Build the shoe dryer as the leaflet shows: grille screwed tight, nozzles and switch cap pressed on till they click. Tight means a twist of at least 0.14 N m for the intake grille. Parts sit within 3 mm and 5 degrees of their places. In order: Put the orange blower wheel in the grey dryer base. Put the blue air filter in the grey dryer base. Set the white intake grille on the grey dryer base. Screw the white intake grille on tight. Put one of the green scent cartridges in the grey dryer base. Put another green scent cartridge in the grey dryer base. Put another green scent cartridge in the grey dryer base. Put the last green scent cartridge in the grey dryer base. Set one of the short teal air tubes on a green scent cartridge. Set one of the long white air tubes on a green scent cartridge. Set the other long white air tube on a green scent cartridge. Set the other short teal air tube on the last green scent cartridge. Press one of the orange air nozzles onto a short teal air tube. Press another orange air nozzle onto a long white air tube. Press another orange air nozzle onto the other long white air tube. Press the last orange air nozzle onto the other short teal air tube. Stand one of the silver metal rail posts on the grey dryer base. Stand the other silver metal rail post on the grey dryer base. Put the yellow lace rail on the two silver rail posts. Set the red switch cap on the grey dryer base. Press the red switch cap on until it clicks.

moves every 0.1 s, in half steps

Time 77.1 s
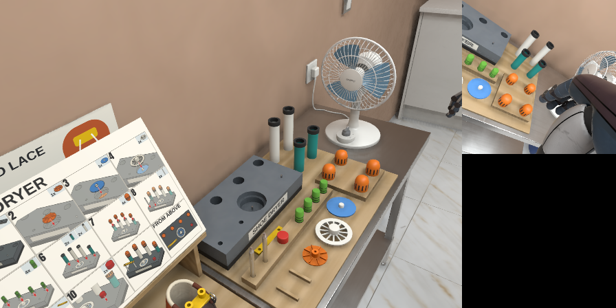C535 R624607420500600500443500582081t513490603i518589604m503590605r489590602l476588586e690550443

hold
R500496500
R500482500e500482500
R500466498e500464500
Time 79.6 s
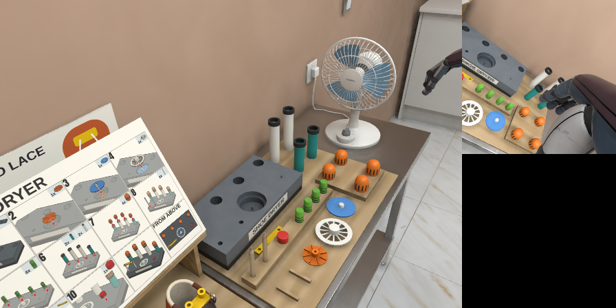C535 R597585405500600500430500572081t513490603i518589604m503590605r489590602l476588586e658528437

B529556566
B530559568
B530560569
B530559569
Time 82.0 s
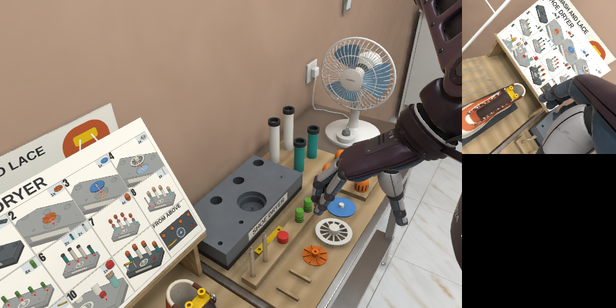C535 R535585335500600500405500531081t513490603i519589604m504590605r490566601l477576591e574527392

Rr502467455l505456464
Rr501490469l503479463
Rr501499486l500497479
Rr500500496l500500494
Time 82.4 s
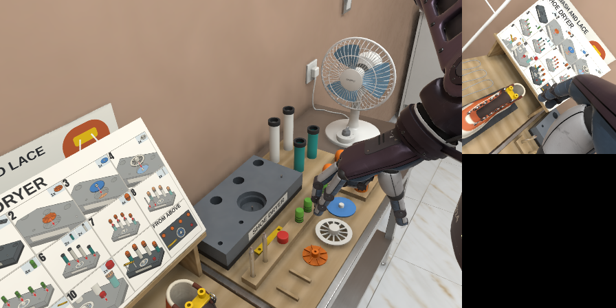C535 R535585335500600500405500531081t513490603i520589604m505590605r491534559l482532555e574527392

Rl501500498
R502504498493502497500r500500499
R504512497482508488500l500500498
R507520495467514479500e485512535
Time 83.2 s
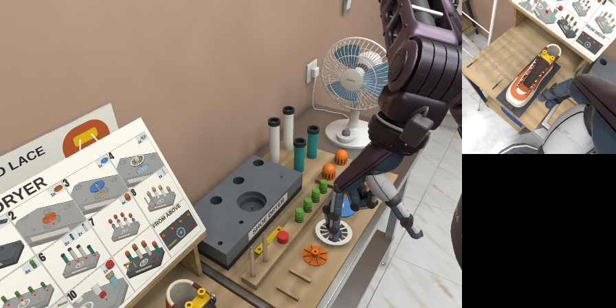C535 R539590330524581447425550542081t513489603i520589604m505590605r492534556l482533550e567534408

R501496490403580415500e469572608
R480482503401592401500e476588613
R455480525401602387500e485602615
R427488553402612371500e499614615
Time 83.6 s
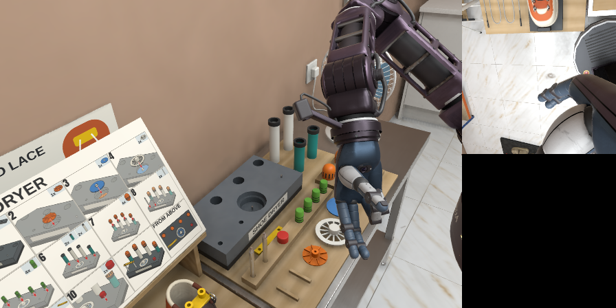C535 R534585330500508400505600508081t513489603i520589604m505590605r492534556l482533550e562551431

R403512585404618356500
R394552617408618352500
R403598641413618349500
R430642658419616350500
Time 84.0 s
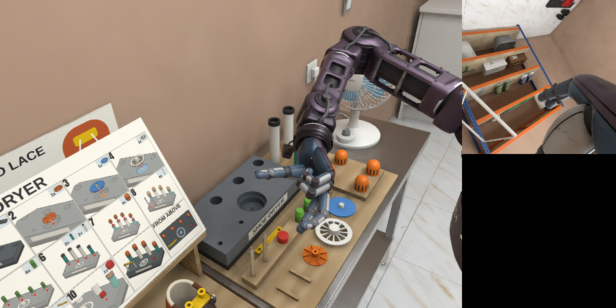C535 R510596355416499445552528420081t513489603i520589604m505590605r492534556l482533550e569577453

R469674662426614355500
R515696656433612362500
R558694637443604375500e587570540
R591678614455596387500
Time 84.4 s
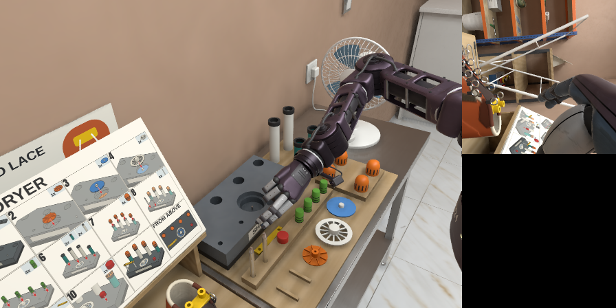C535 R511638390433574497466466413081t513489603i520589604m505590605r492534556l482533550e586597465

R606648588468584404500
R609618565476570421500
R597586544485554438500
R575558527492538457500
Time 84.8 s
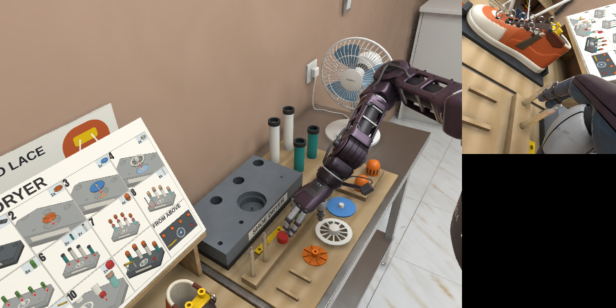C535 R536666406489599501413490452081t513489603i520589604m505590605r492534556l482533550e600603468

R540530514496522474500
R517510504
hold
hold
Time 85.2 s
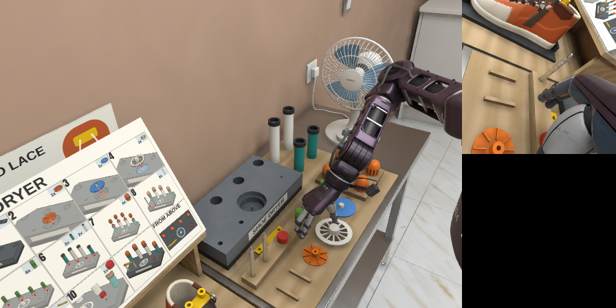C535 R542669408500600499408500461081t513489603i520589604m505590605r492534556l482533550e602604468

hold
hold
hold
R499500496
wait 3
R500516498t500511501i500485501m500488500
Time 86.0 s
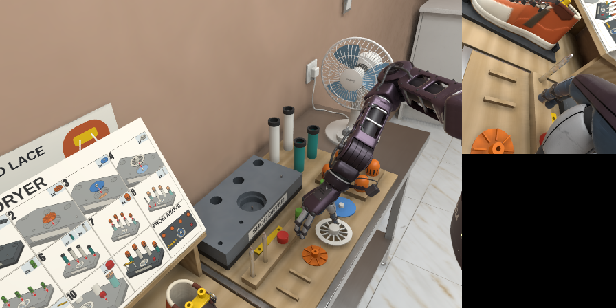C535 R542670408500600500408500461081t513490603i520588604m505589605r492534556l482533550e602604468

R500538498
R500558498t500513501i500488500m500488500
R499568496t500512500i500490500m500488500
R500560498t500512500i500488500m500488500
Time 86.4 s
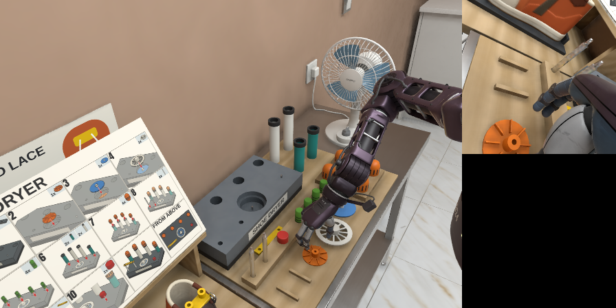C535 R541681408500600500408500461057t513504605i520572605m505575605r492534556l482533550e600610467

R500540498t500512500i500488500m500488500
R500520498t500510500i500495500m500495500
Rt500503500i500497500m500495500
Rt500503500m500496500
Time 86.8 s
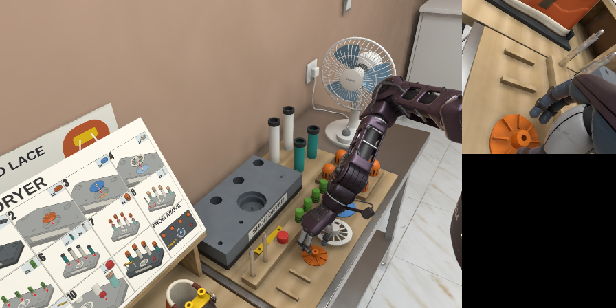C535 R541687408500600500408500461034t513516605i520561606m505563605r492534556l482533550e599613466

Rt500502499i500497499m500497499
R500500498t500502500i500499500m500498500
R500510500502502500500
R498522502t500504500i500497500m500496500
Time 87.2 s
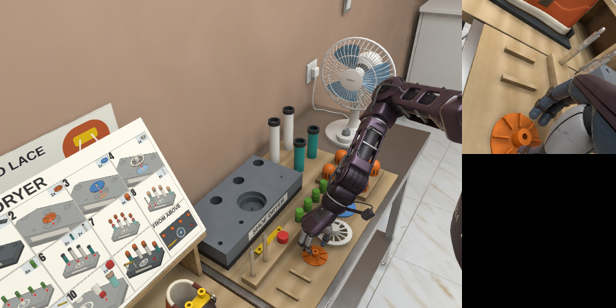C535 R541688408500600500408500461030t513518605i520560605m505560605r492534556l482533550e599614466

R498524502t500503500i500499500m500499500
R500522500t500508498i500496499m500496499r500500498l500500499
Rt500502500i500499500m500499500r500500499l501500500
R500504498t500506499i500496500m500496499r500500499l500500499
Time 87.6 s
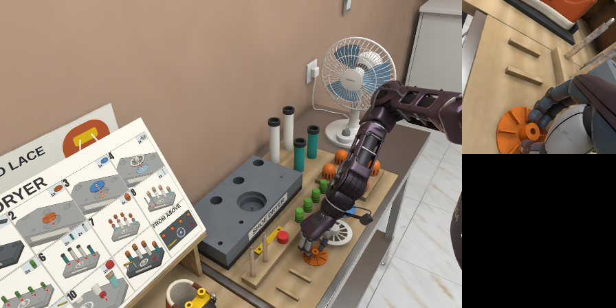C535 R541692409500600500408500461021t513523604i520557605m505557605r492534555l482533550e599616465

Rt500500501i500500501m500499500r500500501l500500501
Rt500505499i500497499m500497499r500500499l500500499
Rt501510497i499494498m500494498r500500497l501500498
Rt501513496i499493498m500493498
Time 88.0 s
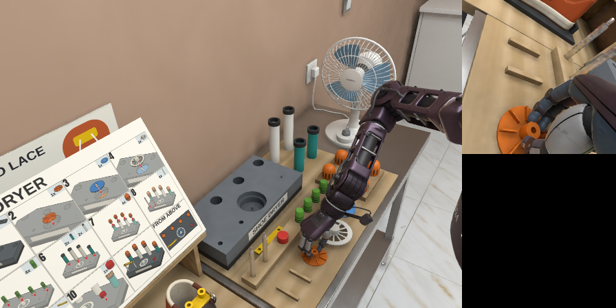C535 R541692409500600500408500461012t513529603i519554604m505552603r492534553l482533548e599616465

Rl501500498
Ri500494499r500500498l500500498
Rr500500498
Rt501510497i499493498m499496499r500500498l500500498
Rr500500498
hold
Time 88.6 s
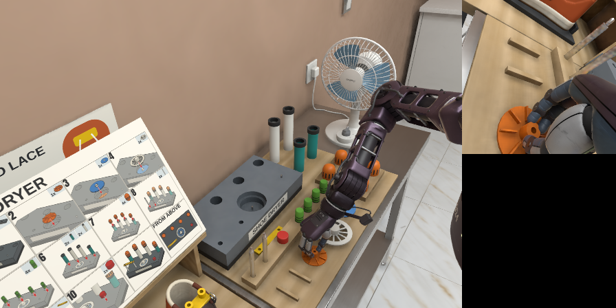C535 R541692409500600500408500461010t513529603i520553605m505551604r492534550l482533545e599616465

R500488498t502511497m500496499r500501498l500501498
R500470498
R489452510500506500500
R470442529500516500500
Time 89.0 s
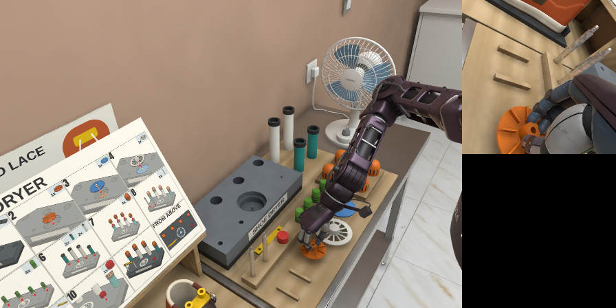C535 R539684410500600500406500465010t513529604i519553605m505551604r492535548l482534543e600613466

R452442545500524500500i499492498m500495498r499501499l500501499e497460508
R442454557500530500500e491464505
R436466562500534500500
R437472564500534500500
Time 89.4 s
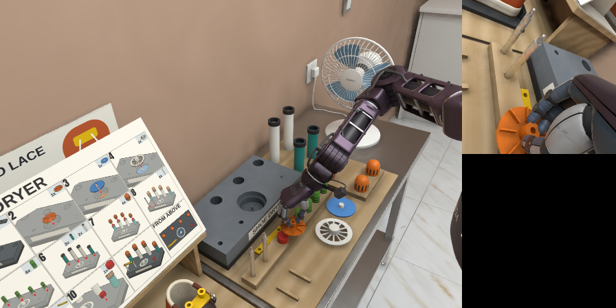C535 R527675423500600500401500487010t513529604i520553605m505550604r491535547l482535543e598606467

R435476564502534500500
R436482562502534500500
R434488562500534500500t501512496r500501500
R435494564500534502500
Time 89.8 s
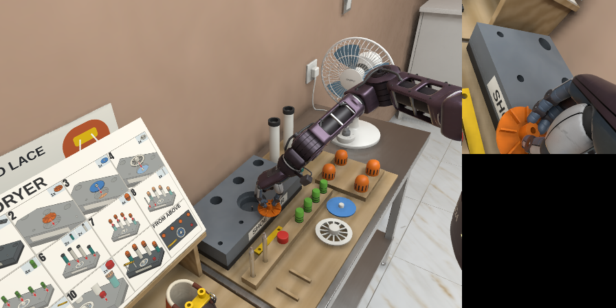C535 R512672437501600499401501512010t513529604i520553605m505550604r491536547l482535543e592605466

R440504559502532502500
R445516554502530500500e457508484
R459526538502522500500e465510485
R480532517502512502500e480516489
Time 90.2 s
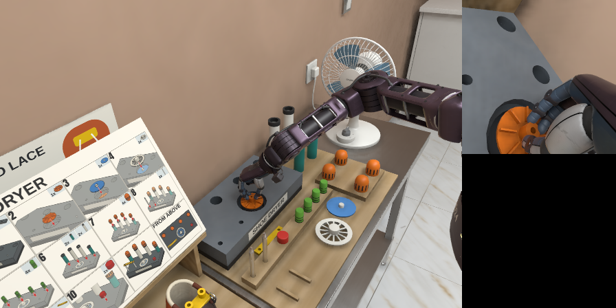C535 R502676448501600500405501531010t513529604i520553605m505550604r491536547l482535543e584607463

R498528502
hold
hold
hold
hold
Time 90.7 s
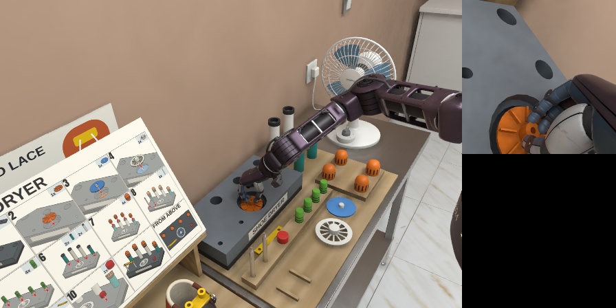C535 R502679448500600500405500531010t513529604i520553605m505550604r491536547l482535543e583609462

R500500498
hold
R501504496498500502500
R503508495
R504510497498500502500
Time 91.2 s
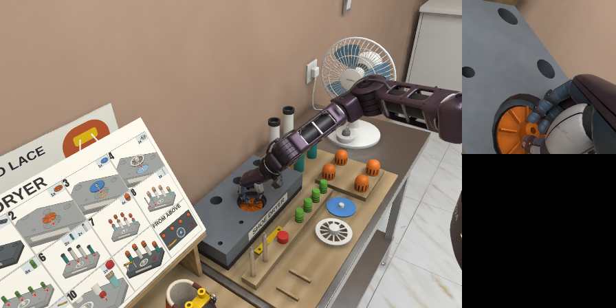C535 R502680448499600499405500531010t513529604i520553605m505550604r491536547l482535543e583609462

R502512498
R502518498
R501520496
R500512498
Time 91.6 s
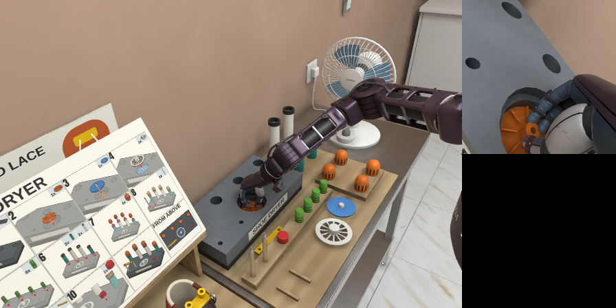C535 R502684447499600499405499531010t513529604i520553605m505550604r491536547l482535543e583612461

hold
R502500498
hold
Rt500509497i499494498m500497499
Rt500503499i500498499m500499499
Rt500499500i500501500m500501500
Rt500497500i500503500m500503500
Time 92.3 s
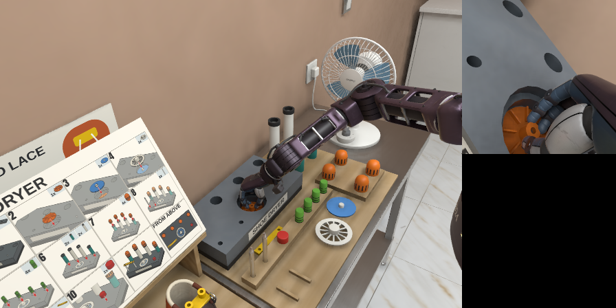C535 R502684447499600499405499531012t513528604i520553605m505551604r491536547l482535543e583612461

Rt500495500i500505500m500505500
Rt500493500i500506500m500507500r500498502l500499503
Ri500507501m500506501r500499503
R500500498r500498505l500498505
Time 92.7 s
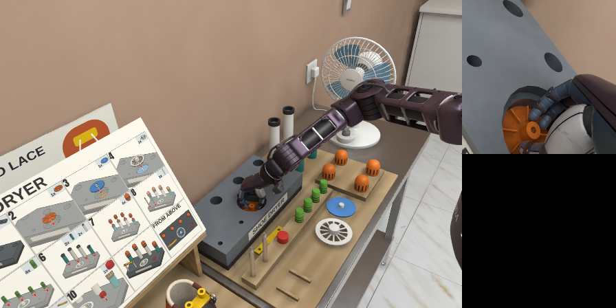C535 R502684447499600499405499531024t513521604i520559605m505558604r491535549l482534545e583612461

Rt500498501i500504501r500500504l500499502
Ri500504500r500500502
Ri500498500r500500502l501500501
Rm501501501l501500502
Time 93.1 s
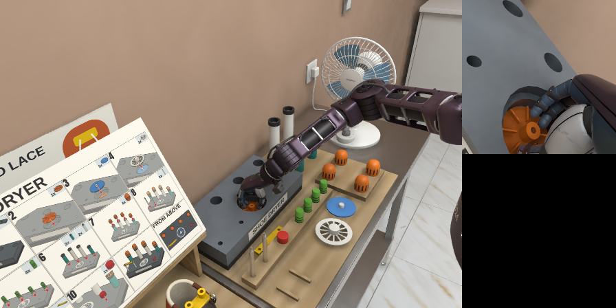C535 R502684447499600499405499531029t512519605i520563606m505558605r491534553l482533547e583612461

R500496498r500500502
R500480498i500498500
R504460499i500499500m500501500r500500501l500500501
R516446500l500500501
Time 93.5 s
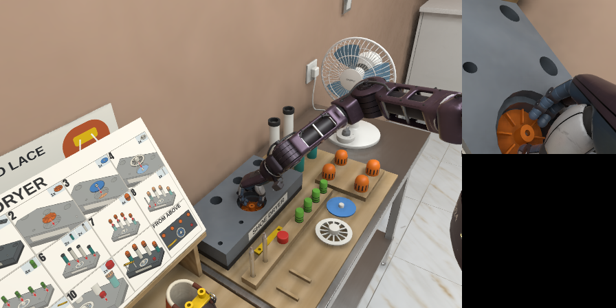C535 R502680448499600499405499531027t512519605i520559606m506559606r491534555l482533549e584610462

R536446499r500499501
R569466502
R596492504e580482525
R610504506
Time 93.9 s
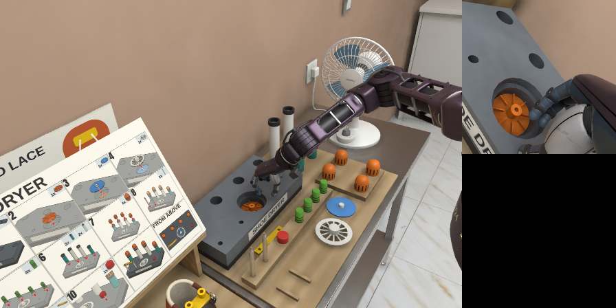C535 R516673449498600499405499531028t512519605i520559606m506560605r492533556l482533550e597605467

R612506506500500498500
R612506504
R612506504
R610506504502500498500
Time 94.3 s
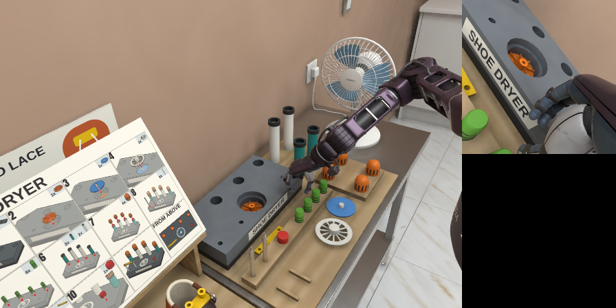C535 R540675450499600499405499532028t512519605i520559606m506560605r492533556l482533550e619602469

R610506504
R608510504
R600516506500500498500
R575530503
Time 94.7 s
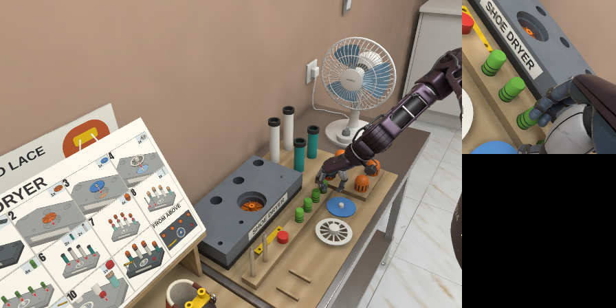C535 R563677452499600500405499532028t512519605i520559606m506560605r492533556l482533550e638597465

R547544501
R520548501
R504544499
R498526498
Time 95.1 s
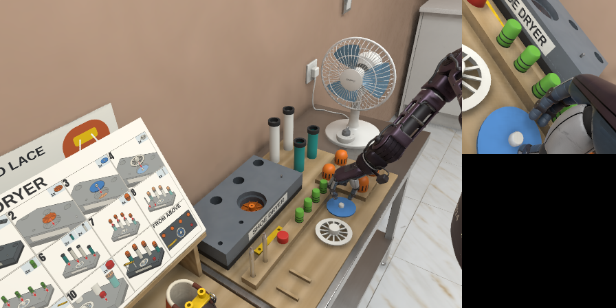C535 R569686452500600500405500532028t512519605i520559606m506560605r492533556l482533550e638598465

hold
hold
hold
R498512498
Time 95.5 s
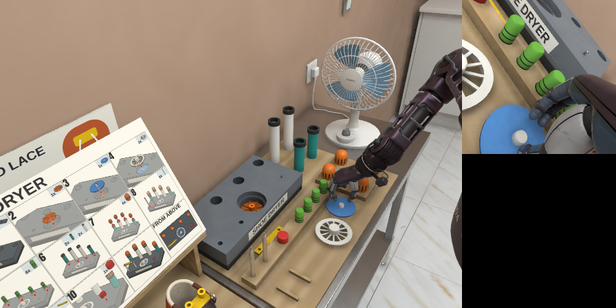C535 R569687452500600500405500532028t512519605i520559606m506560605r492533556l482533550e637598466

R498522498t500504500i500496500m500496500
R500526498t500506499i500496499m500497499
R500522498t500503500i500497500m500497500
R500512500
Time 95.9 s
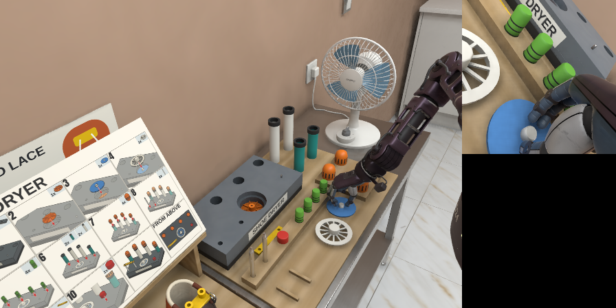C535 R569692452500600500405500532020t513524604i520555605m506557605r492533556l482533550e634601467

hold
Rm500499500
R498502498t500505500i500494500m500495500
hold
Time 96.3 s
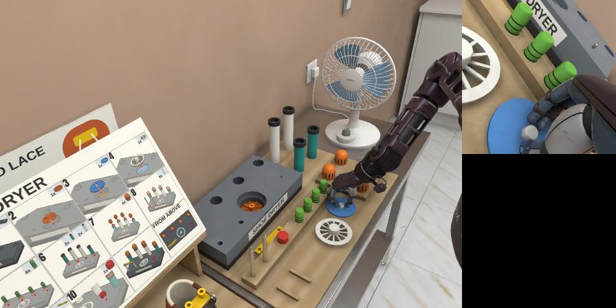C535 R569693452500600500405500532016t512525605i520553606m506554605r492533556l482533550e634601467

Rt500506500i500493500m500495500
R500502498t500501500i500493500m500495500
Ri500498499m500495500
Rm500494500
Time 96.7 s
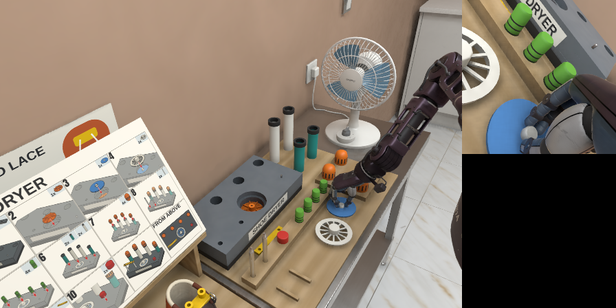C535 R569692452500600500405500532011t512525605i520549607m506549606r492533556l482533550e634601467

Rt500506498i500494498m500499499
Rt501512497i499491498m499497498r500500499l500500499
Rt502518494i498489497m499495496r500500497l501500498
Rt502518494m499493496
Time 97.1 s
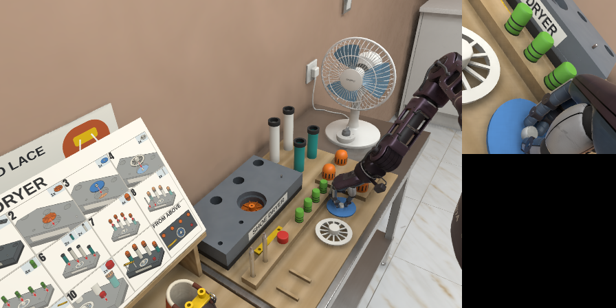C535 R569693452500600500405500532009t512527605i521548606m505548605r492533554l482533549e634601467

Ri497490496m500494497l501500498
Rr500500498l500500498
Rr500500498
hold
Rr500500498l500501498
R500490498
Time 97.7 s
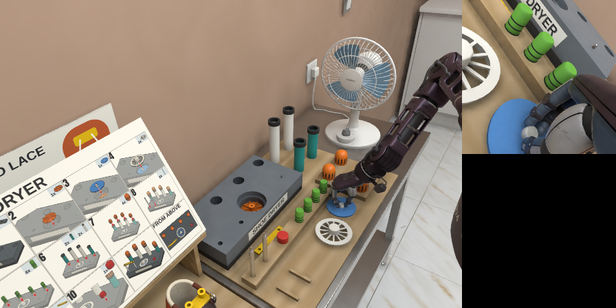C535 R569692452500600500405500532008t512527605i520548606m505548605r492533550l482534545e634601467

R500470498
R494444499i498489496r500501498l500501498
R484420498
R461422496
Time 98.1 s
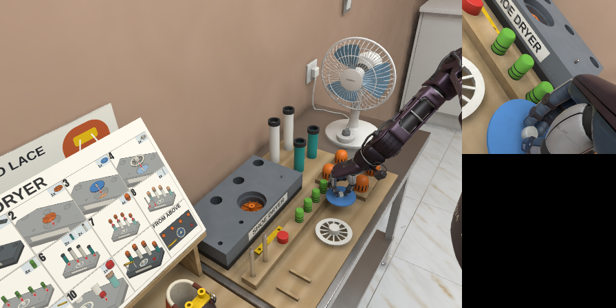C535 R567679452500600500405500532008t512527605i521547606m505548605r492534548l482535543e640596465

R430444494
R408466493r500501499
R396482493
R396490491e406522518
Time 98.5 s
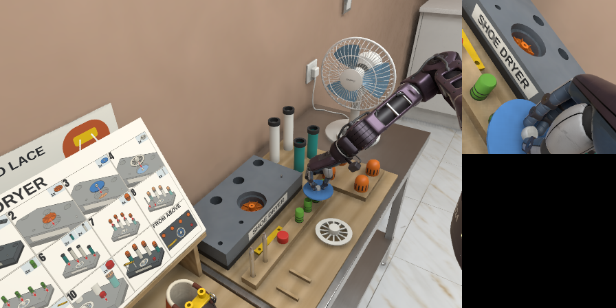C535 R550673451500600500405500532008t512527605i521547606m505548605r492535548l482535543e629600468

R396492491
R396490493
R398492491
R398490491t504517494r500501499
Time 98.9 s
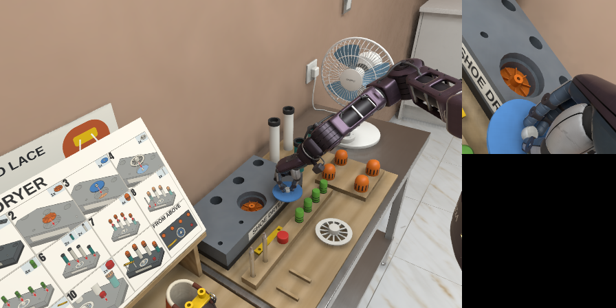C535 R525671449501600500405501532008t512527605i521547606m505548605r492535547l482535543e608603469

R398490491
R400494490
R408500491
R430508494
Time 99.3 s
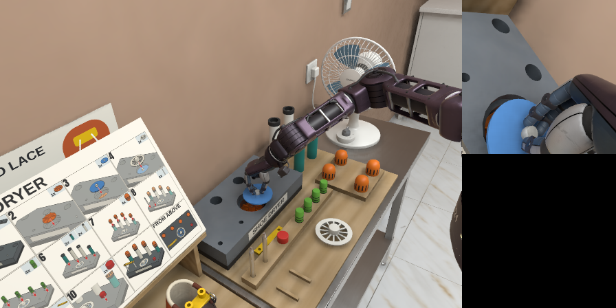C535 R504671448501600500405501532008t512527605i521548606m505548605r492536547l482535543e588605465

R465522497
R492526499e489510494
Re496498499
hold
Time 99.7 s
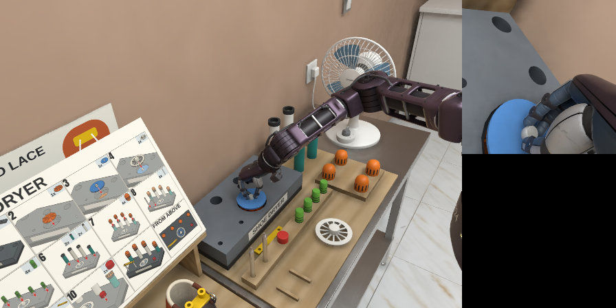C535 R502675448500600500405500532008t512527605i521548606m505548605r492536547l482535543e583607462

Rt504517494i496488495
hold
hold
hold
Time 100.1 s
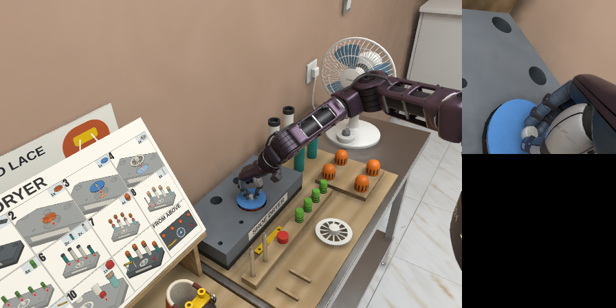C535 R502675448500600500405500532008t513527605i520548606m505548605r492536547l482535543e583607462

R504498497
hold
hold
hold
R500502498499500504500
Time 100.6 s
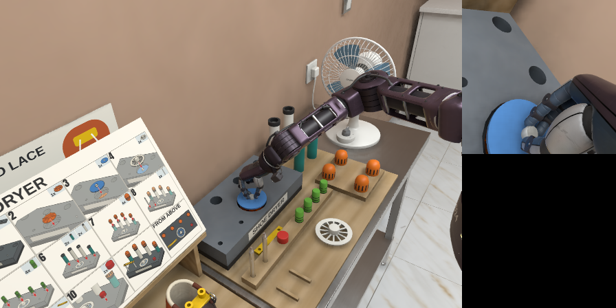C535 R502675448500600500405500532008t513527605i520548606m505548605r492536547l482535543e584607463

R501504496497500507500
R501510496497500505500
R502514498
R500520498
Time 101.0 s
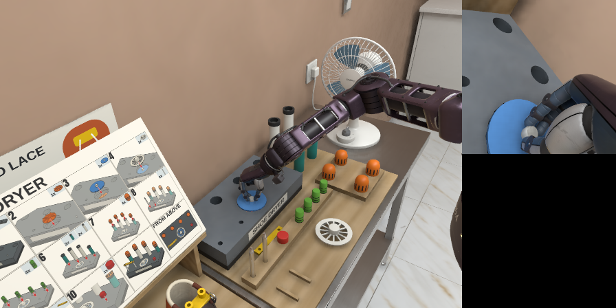C535 R502677448497600498405498532008t513527605i520548606m505548605r492536547l482535543e585608463

R502522498
R501514496
R502504498
hold
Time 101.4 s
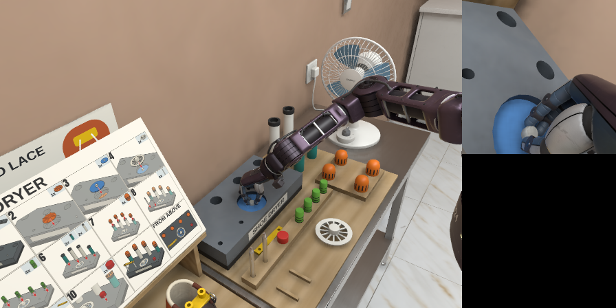C535 R502680447497600498405498532008t513527605i520548606m505548605r492536547l482535543e584610462

hold
Rt501509498i499494498m500497499
Rt499500500i500499500m500499500
Rt500498500i500502500m500502500
Rt500496500i500504500m500504500
Rt500494500i500510500m500508500r500500501l500500501
Rt500494499i499508499m500507500r500498505l501498502
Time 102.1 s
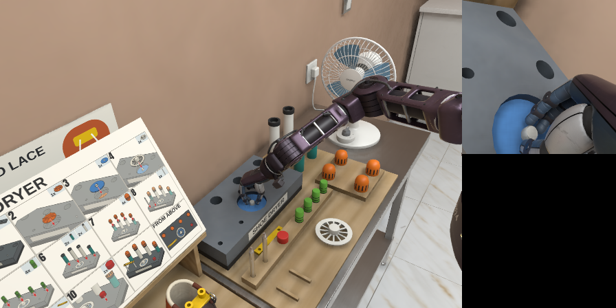C535 R502680448497600498405498532016t513524605i521553606m505552605r492536547l482535543e584610462

Ri499504499r500499504l500498504
Rm500501500r500498504l500499503
Rt500502500i500499500r500499504l500500502
Rl500500501
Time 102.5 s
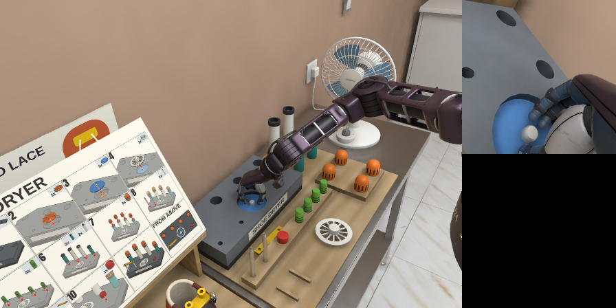C535 R502680448497600498405498532025t512520604i520557605m505556605r492533552l482533547e584610462

Rr500501503l500500501
Rr500500501l500500501
R502488498t500501500r500500501l501500501
R501468496500498502500l501500503
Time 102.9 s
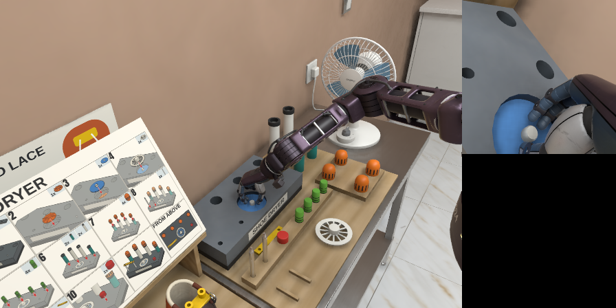C535 R502679448497600498405498532022t513522604i520557606m505556605r492534555l482533548e585610462

R517460491500490502500t500490500i500510500m500511500
R544470481502478500500
R565486474502470498500
R571498471502466498500
